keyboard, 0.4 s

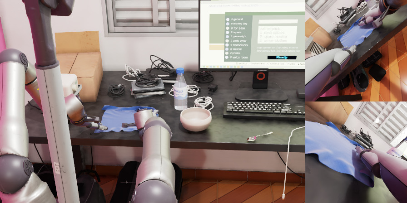R -69 973 1701, 3 94 33, 10 -33 94, 33, tips 61 114 82, 33 159 105, 6 169 112, -22 160 106. L -295 929 1547, -3 100 -7, -21 -7 -97, 34, tips 61 -114 82, 33 -159 106, 6 -170 110, -22 -160 106. Camera 1675, -2 43 90, 100 5 0

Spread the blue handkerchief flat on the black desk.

R> x1 L> a11 s14 q1 x15
